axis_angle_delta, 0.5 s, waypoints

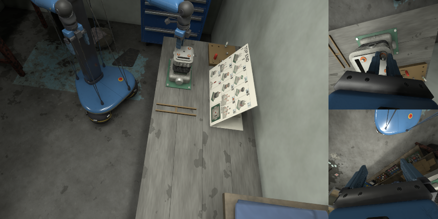R 218 -222 192, 10 0 -99, 0 100 0, 94. L 641 150 211, 0 1 -100, -14 99 0, 22. Base. Camera 1076 -697 1046, -25 45 -86, 80 60 8

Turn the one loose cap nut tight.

left position: -0.1 -0.1 0.0; rotation: 0.00 0.00 1.00 66.3
base: 0.0 0.0 0.0
